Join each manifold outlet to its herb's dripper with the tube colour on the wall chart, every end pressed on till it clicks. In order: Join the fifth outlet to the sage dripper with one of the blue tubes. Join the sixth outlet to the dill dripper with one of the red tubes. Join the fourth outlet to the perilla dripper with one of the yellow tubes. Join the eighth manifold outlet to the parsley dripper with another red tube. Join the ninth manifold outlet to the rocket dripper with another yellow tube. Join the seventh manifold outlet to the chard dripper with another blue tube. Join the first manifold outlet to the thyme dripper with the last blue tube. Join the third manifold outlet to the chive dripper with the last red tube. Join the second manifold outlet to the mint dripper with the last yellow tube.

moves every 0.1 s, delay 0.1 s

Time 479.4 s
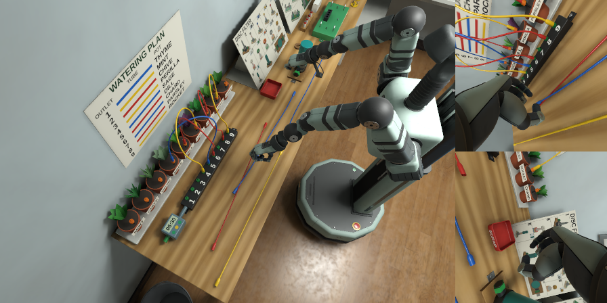C562 R578747490506594533402500518010t515523590i514556592m505537562r491534555e649654448 L536763378494594466598500483010t515477590i514444592m506464562r492467555e609666368

B458487469
B448485462
B441483458
B437482455
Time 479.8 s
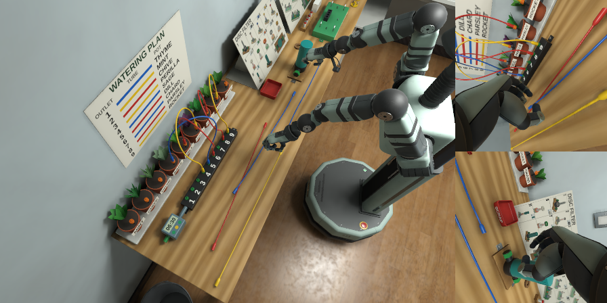C562 R604747500509594533403500526010t515523590i514556592m505537562r491534555e671653452 L552762392491594467597500474010t515477590i514444592m506464562r492467555e623666376

B437482454
B440483456
B445484460
B454486466
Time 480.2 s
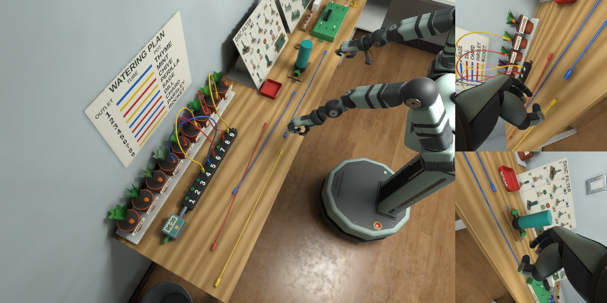C562 R644747511513594531408500538010t515523590i514556592m505537562r491534555e703653456 L578762412487594468592500462010t515477590i514444592m506464562r492467555e647666386

B465489474
B476492483
B489496492
hold
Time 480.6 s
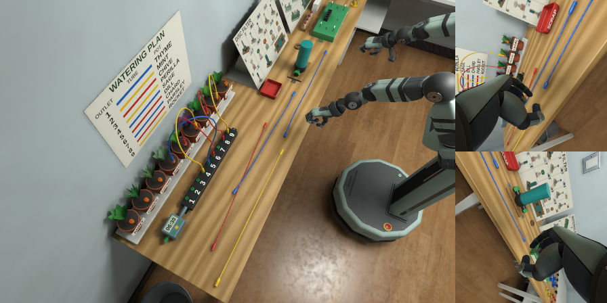C562 R669747516515594530411500545010t515523590i514556592m505537562r491534555e723654456 L596762422484594469589500455010t515477590i514444592m506464562r492467555e661667391

hold
hold
hold
hold
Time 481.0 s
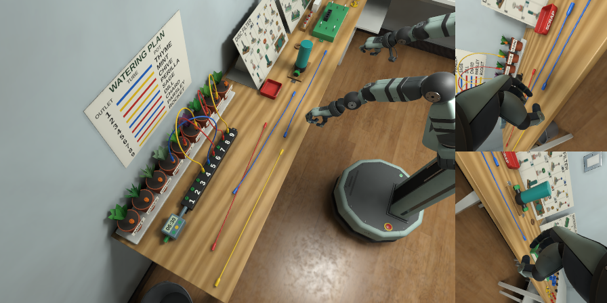C562 R669747516516594530411500546010t515523590i514556592m505537562r491534555e724654456 L595763422485594470589500454010t515477590i514444592m506464562r492467555e662667391

hold
hold
hold
R497503504 L498501500
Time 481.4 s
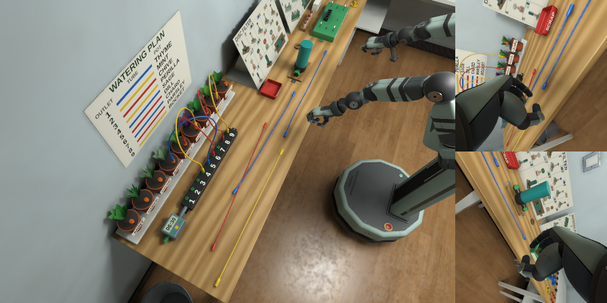C562 R670747516516594530411500546010t515523590i514556592m505537562r491534555e725654455 L596762422484594470589500454010t515477590i514444592m506464562r492467555e662666391

R494506510 L496503500
R490512518 L492505501
R485516524 L488508503
R480521530 L485510503
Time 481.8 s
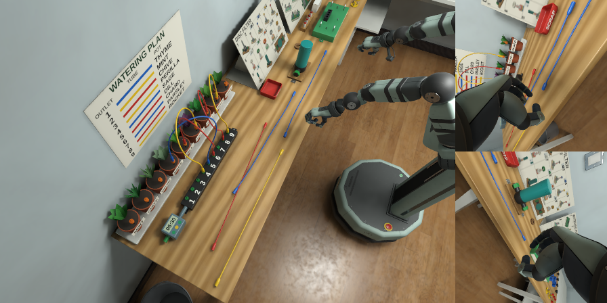C562 R667750520516594530411500546010t515523590i514556592m505537562r491534555e721655460 L594763422484594470589500454010t515477590i514444592m506464562r492467555e661668392

R477523534 L483512503
R476524536 L480513503
R476524537 L478514504
R476525537 L476515504
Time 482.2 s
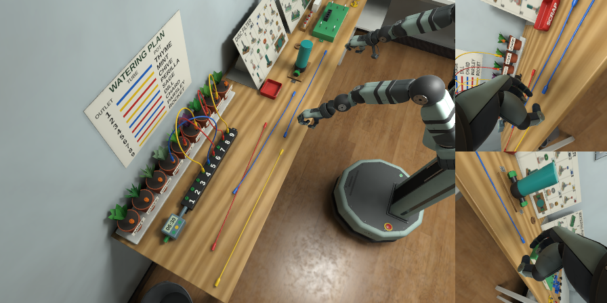C562 R658759534516594530411501546010t515523590i514556592m505537562r491534555e709663474 L587768424485594470589500454010t515477590i514444592m506464562r492467555e655674394

R476525537 L476516503
R476525536 L479514503
R477524535 L482512503
R480521531 L485510502
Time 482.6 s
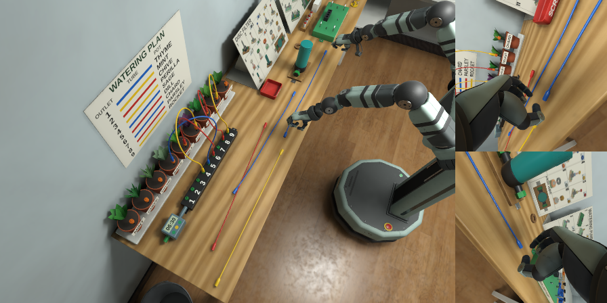C562 R647770549516594530411501546010t515523590i514556592m505537562r491534555e700676487 L577775426485594470589500454010t515477590i514444592m506464562r492467555e649682396

R483517526 L487508502
R487512519 L490506501
R491508513 L494504500
R496504507
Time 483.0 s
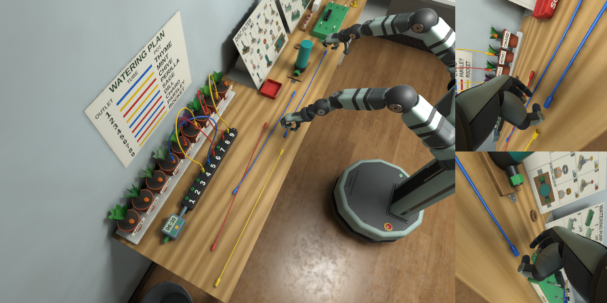C562 R639778561516594530411501546010t515523590i514556592m505537562r491534555e696689496 L571779427485594470589500454010t515477590i514444592m506464562r492467555e646688398

L500500499
hold
hold
hold
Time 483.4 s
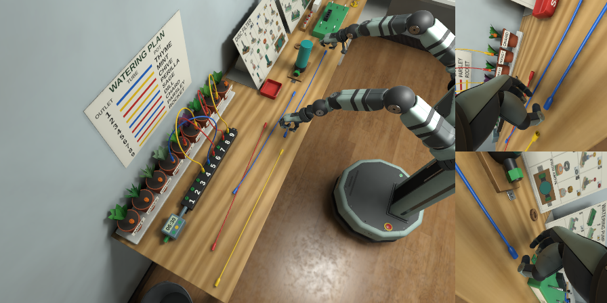C562 R638780563516594530411500546010t515523590i514556592m505537562r491534555e695692497 L570780427484594470589500454010t515477590i514444592m506464562r492467555e645689398

hold
R501503498500499500500 L501504499500498500500
R501509497 L501509498500496500500
R501513496501498500500 L500514498500496500500
R501514496 L500515497500496500500
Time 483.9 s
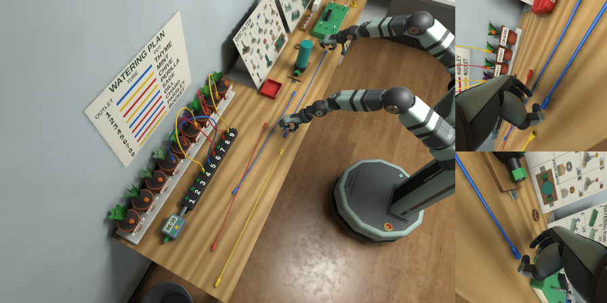C562 R638782563516594530411500545010t515523590i514556592m505537562r491534555e695693498 L570782427486594469590500457010t515477590i514444592m506464562r492467555e645691399

R501513497500499500500 L500513497500497500500
R501510498 L501510498
R501508499 L501509499
R501508499t499501500i500498500 L501508499t499499500i500502500
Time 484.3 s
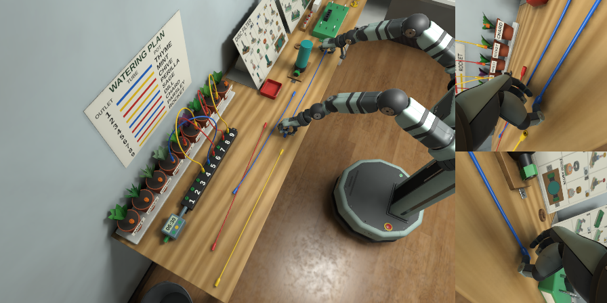C562 R638788562515594531410500544010t515523590i514556592m505537562r491534555e694696498 L570788426487594469592500460010t515477590i514444592m506464562r492467555e643695400

R501505499t500505500i501495500 L501505499t500495500i501505500
R501502499i501495500 L500502499
R501500499i501495500 L501501499i501505500
Ri501495500 Li501505500
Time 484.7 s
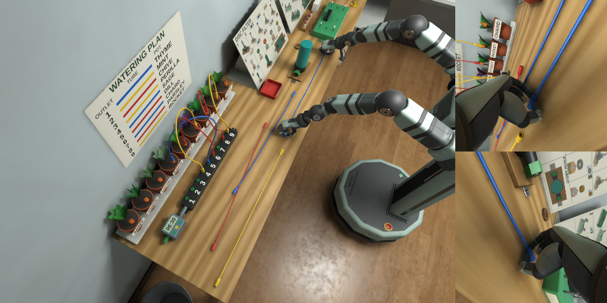C562 R638790562515594531410500544004t515527591i515551592m505537562r491534555e693698498 L569790426487594469592500460003t515473590i515449592m506464562r492467555e643697400

Ri500495500 Li500505500
Rt500499499i500498499 Lt500500499i500502499
Rt500503497i500496496m500500498r500500498 Lt500496497i500505497m500500498r500500498
Rt501508496i502493495m500500497 Lt501492495i502507495m500500497
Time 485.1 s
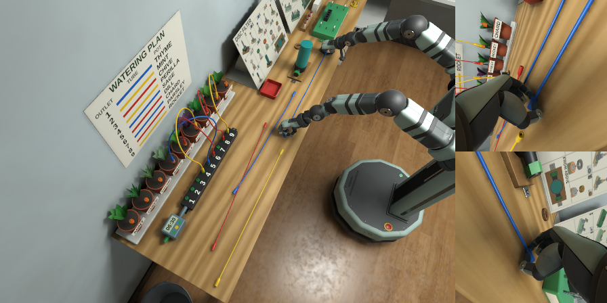C562 R638790562515594531410500544003t515527590i515548592m505537562r491534555e693698499 L570790426487594469592500460002t515473590i515452592m506464562r492467555e643697400

Rt501508496r500500498 Lt500494497i501505497r500500497
Rt501508497i501493497m500500497r500500498 Lt500495499i501505498m500500497
Rt500504499i499495499r500500498 Lt500497500i500504499r500500498
Rt500503499i499496499m500500497r500500498 Lm500500497r500500498
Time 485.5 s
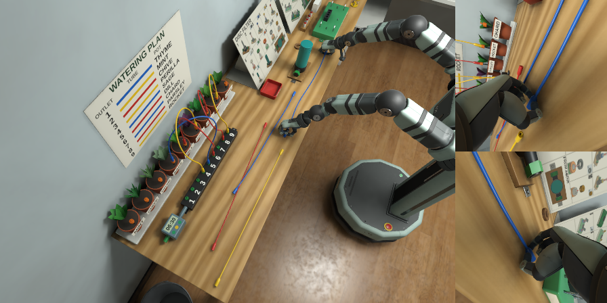C562 R638790562515594531410500544002t515528590i516548591m505537558r491534552e693698499 L570790426487594469592500460001t515472590i516452591m506464558r492466552e643697400

Ri501496498r500500498 Lr500500498
Rm500500498r500500498 L501499499m500500497r500500498
R500493499m500500498r500501498 L501494499
R500487499 L501488499
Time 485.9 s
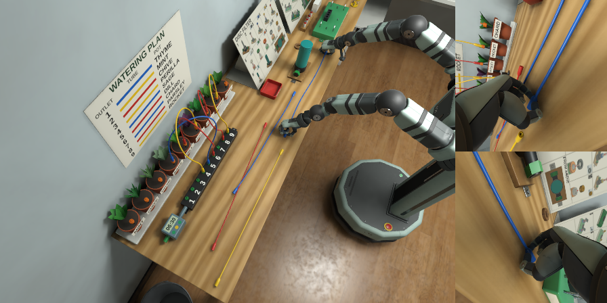C562 R638790562515594531410500544002t515528590i516548592m505537555r491534550e693698499 L570790426487594469592500460002t515472590i515452592m506464555r492466549e643697400

R501482498500500501500 L500484499501499501500t501496498m500499499r500499499
R502482498499500503500m500501499r500501499 L501483499502499501500
R502483498496500506500 L501484499505500501500
R501483499494501509500 L501484499508500501500
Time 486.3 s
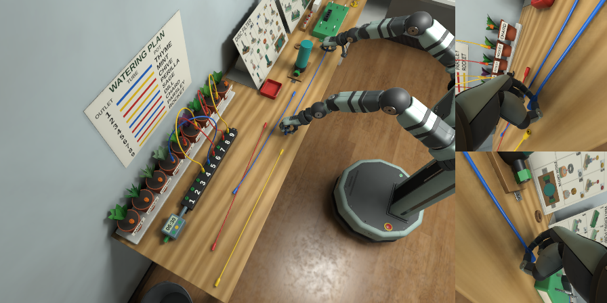C562 R638783561512595530410498544002t515528590i516548592m505537554r491536548e695694498 L570784427486595470592501461002t515472590i515452592m506463553r492466548e644693399

R502481499491501511500 L501483498512500501500r500499499
R502479498490501514500 L502480497516500501500
R503477497489502515500 L502479497518500501500
R503476496489503516500 L502478497518499501500
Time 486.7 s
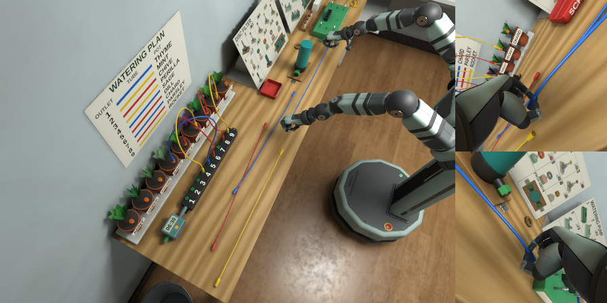C562 R638776561496598517412488546002t515528590i516548592m505538554r491536548e702688503 L570777427485598489592510462002t515472590i515452592m506463553r492465547e644686391

R502476495489503515500 L503478497518498501500
R502477493489504515500 L504478497518498501500
R502477492489504515500 L505478497518497501500
R503477492489505515500 L505478497518497500500
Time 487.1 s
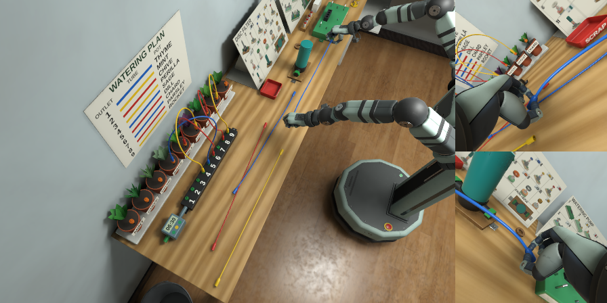C562 R638766558475597502418478553002t515528590i516548592m505538554r491536548e713683508 L571768427483598513593520468002t515472590i515452592m506463553r492465547e643680378

R504477491488505515500 L505478497518497500500
R503478490488505514500 L505479497518497500500
R503480487488506513500 L507480497518496500500
R503481483488507513500 L508480497517495499500
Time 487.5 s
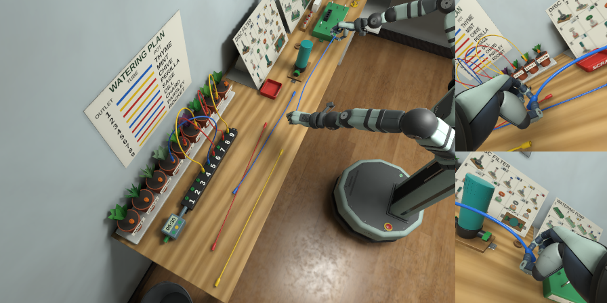C562 R638757554455589489428471564002t515528590i516548592m505538554r491536548e723679512 L573759427481591537594528479002t515472590i515452592m506463553r492465547e644677365

R503481479488507513500 L510481498517494498500
R503481478488507513500 L511482498517494498500
R503482478488507512500 L512483498517494498500
R504483478487508512500 L513483498516494498500
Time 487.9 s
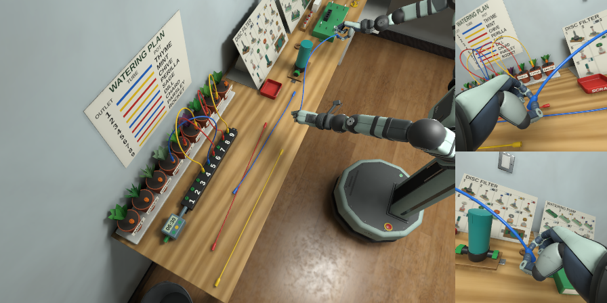C562 R639749546438576480441471576002t515528590i516548592m505538554r491536548e732676513 L577751427479580557596529495002t515472590i515452592m506463553r492465547e645676356

R503482478487508512500 L513483499516493497500
R503483477488508512500 L513483499517493497500
R502484470489507510500 L514483500517494498500
R501485461489507509500 L516483500516494497500t500497499i501505497
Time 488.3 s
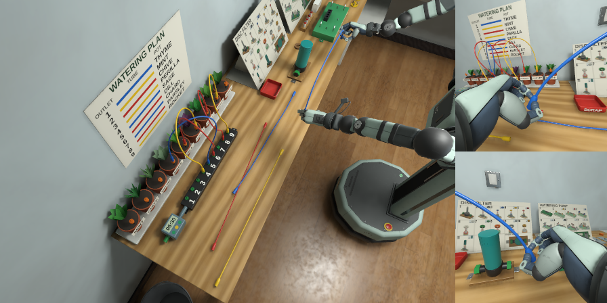C562 R640742536424560476455477586002t515528590i516548592m505538554r491536548e738674513 L582744427476565572596524511002t515472590i515452592m506463553r492465547e647676348

R499485454489507508500 L523483504516493496500e504498494
R499486449489507507500 L531483509515492495500e505493503
R499487448489507507500t501503499 L535484512515492495500e508487514
R499488449489507507500 L536484514514492495500e511481525
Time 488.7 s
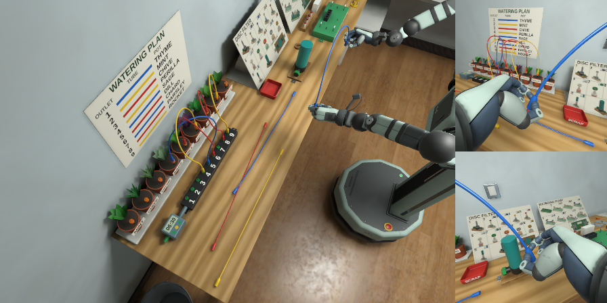C562 R639735517415547476466487593002t515528590i516548592m505538554r491536548e738668507 L592736430471549582596515525002t515472590i515452592m506463553r492465547e649675345

R499489454490507506500 L532486512513493495500
R499490460491506505500t501504499r500500499 L528487510511494495500t500496499
R499492470493505504500 L521491507508495496500t500497499
R499494479495503503500 L515493505506496498500
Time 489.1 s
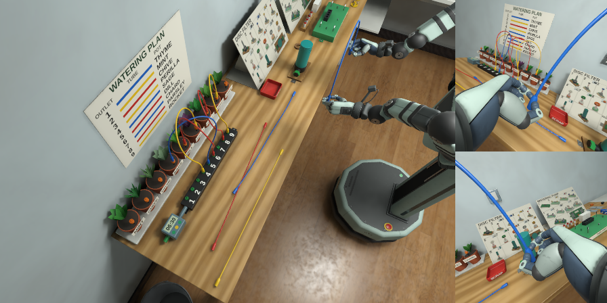C562 R638730499410536478475497597002t515528590i516548592m505538554r491536548e729659491 L604730435466537586593503536002t515472590i515452592m506463553r492465547e654667355

R500497490 L508496503
R501499497499501500500 L503498502501499499500
L501499501i501504498
hold
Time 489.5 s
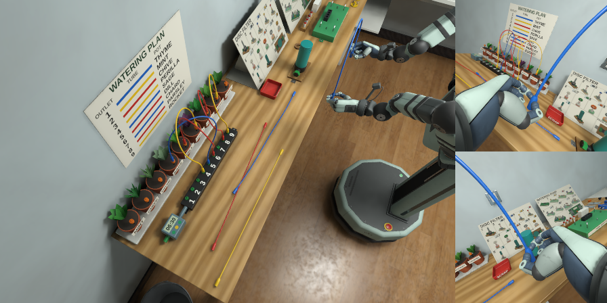C562 R637729495409534479477500597002t515528590i516548592m505538554r491536547e726657482 L607729436463534587592500539002t515472590i515452591m506463553r492465547e658664362

hold
hold
hold
B503501502
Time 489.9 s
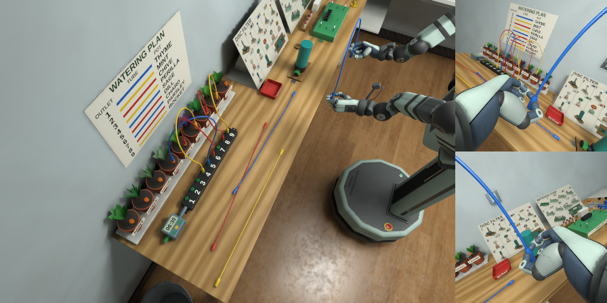C562 R637729495409534479477500597002t515528590i516548592m505538554r491536547e726657482 L607729436463534587592500539002t515472590i516452592m506463553r492465547e658664362

B510505508
B520512517
B531518526
B540523533
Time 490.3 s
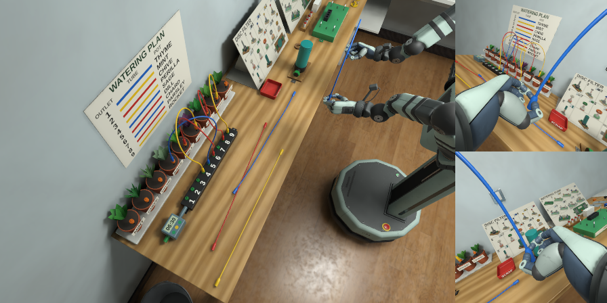C562 R629729492409534476474500597002t515528590i516548592m505538554r491536547e719657482 L601728432460534585591500542002t515472590i516452592m506463553r492465547e654664360

B547527539
B552531543
B553531545
B552531544
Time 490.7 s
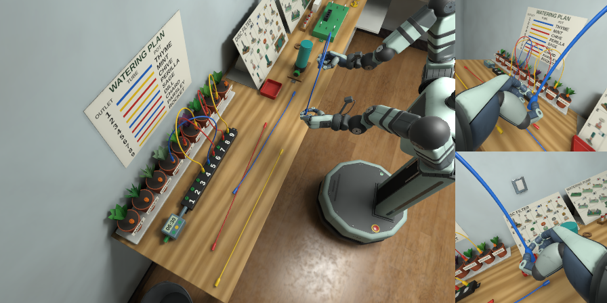C562 R595729476413534465463500593002t515528590i516548592m505538554r491536547e689657477 L574729413451535580585500552002t515472590i516452592m506463553r492465547e638664349

B548529541
B543526537
B536521531
B527515522
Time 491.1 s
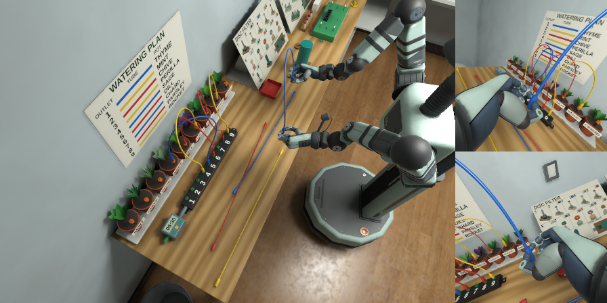C562 R565729456417535456453500588002t515528590i516548592m505538554r491536547e657657468 L551729391442534574579500562002t515472590i516452592m506463553r492465547e622664335

B516508513
hold
hold
hold
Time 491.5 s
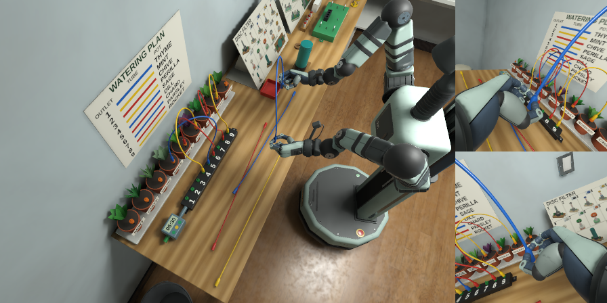C562 R557729450419535453450500586002t515528590i516548592m505538554r491536547e646657464 L545729385440534572577500564002t515472590i516452592m506463553r492465547e616663329

hold
hold
hold
hold
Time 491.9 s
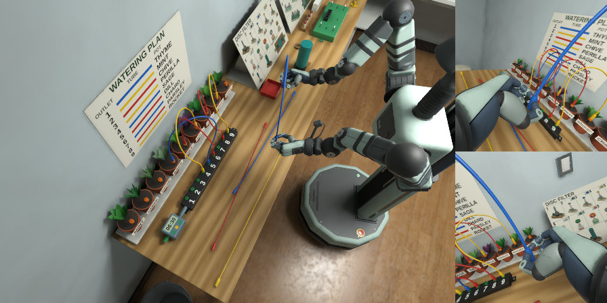C562 R558729450419534453450500586002t515528590i516548592m505538554r491536547e646657464 L545729385440534572577500564002t515472590i516452592m506463553r492465547e616664329

hold
hold
hold
hold
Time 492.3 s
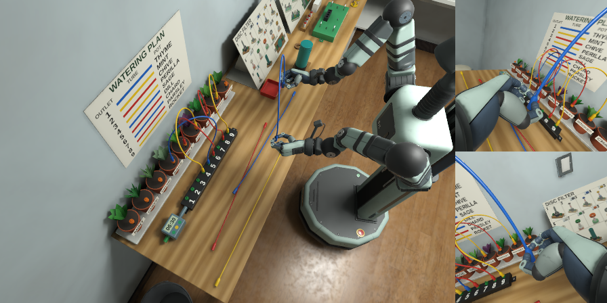C562 R558729451419534453450500586002t515528590i516548592m505538554r491536547e646657464 L546729385440534572577500564002t515472590i516452592m506463553r492465547e616664329

R497501504500502500500 L496504500500499500500
R493502510500503501500t501506498i501494497 L492508501500498500500t501494498i501506496
R487504516500505501500i501494496 L485514502501497500500i501507496
R482506522500507501500t501507497i501492496m500500499 L480518502501496500500t501493498i501508496r500499500
